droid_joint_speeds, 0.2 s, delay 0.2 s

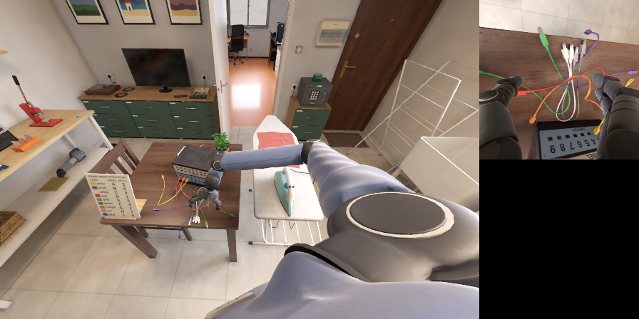R joints 52 45 -78 102 -59 -27 77, 693 -163 834, 17 24 -95, 54 78 30, 135, tips 0 -80 177, 15 71 178, -15 85 179. Torso joints 911. Base. Camera 127 -52 1731, 61 -39 -69, -54 -84 0

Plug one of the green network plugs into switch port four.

[0.12, 0.14, -0.02, 0.20, -0.10, 0.07, 0.15, 0.08, 0.000, 0.000, 0.000, 0.000, 0.000, 0.000, 0.000, 0.008, -0.002, -0.007, 0.000, 0.000, 0.00]
